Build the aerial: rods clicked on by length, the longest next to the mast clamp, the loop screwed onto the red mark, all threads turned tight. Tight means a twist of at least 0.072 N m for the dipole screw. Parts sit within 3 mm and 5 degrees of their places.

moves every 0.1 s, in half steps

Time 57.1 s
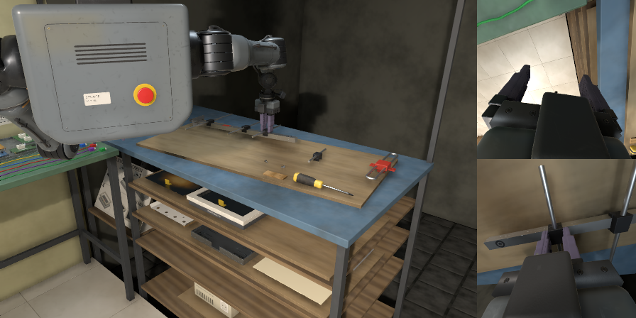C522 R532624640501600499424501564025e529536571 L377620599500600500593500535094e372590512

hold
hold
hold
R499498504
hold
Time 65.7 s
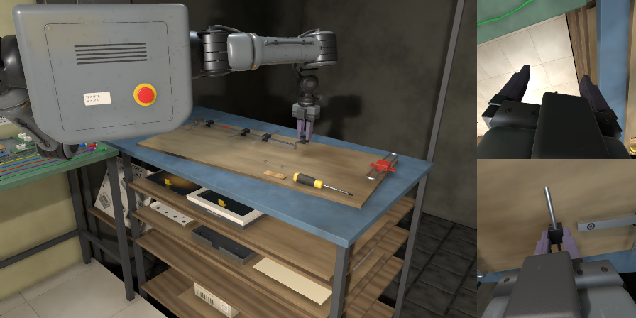C522 R565621609500600500422500562025e559530540 L377620599500600500593500535094e371590512

R465500556500504500500
R476500537e478498536
R489500517
R498500506500502500500
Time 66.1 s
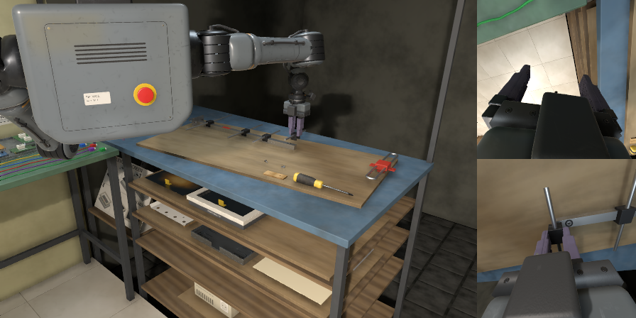C522 R559621618500600500423500563025e554531548 L377620599500600500593500535094e371590512

R501502498500502500500
hold
hold
R491500508
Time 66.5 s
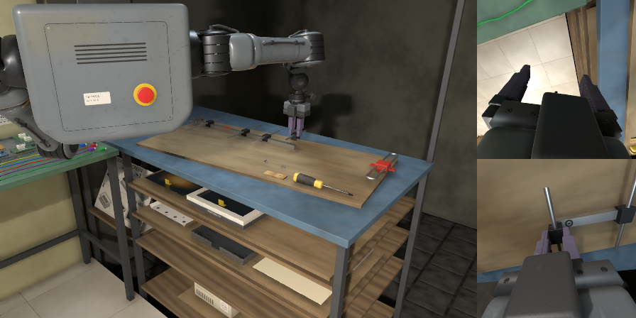C522 R559621618500600500423500564025e554531548 L377620599500600500593500535094e371590512

R482504517
R476512522
R476520522
R485528513
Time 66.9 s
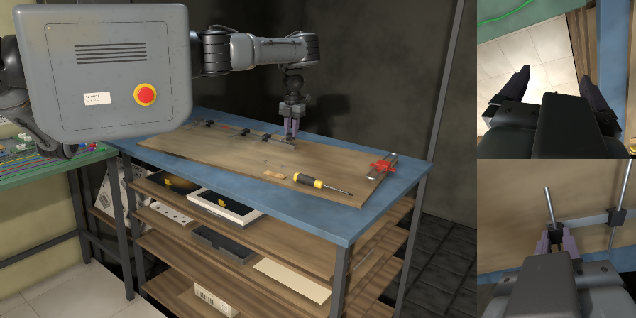C522 R554624622500600500423500564025e550532553 L377620599500600500593500535094e371590512

R496534505
R500532500
R501528498
R500522500
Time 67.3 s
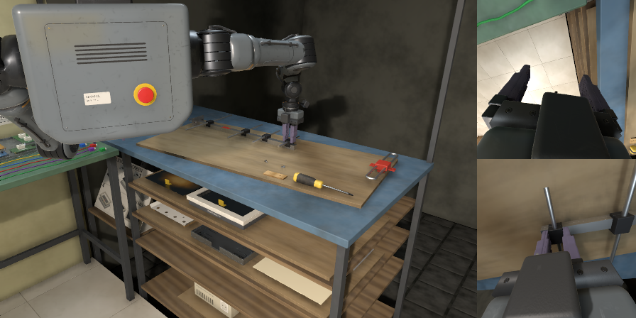C522 R553630622500600500423500564025e548534555 L377620599500600500593500535094e371590512

R500518500
hold
R500516500501500498500
R500510500
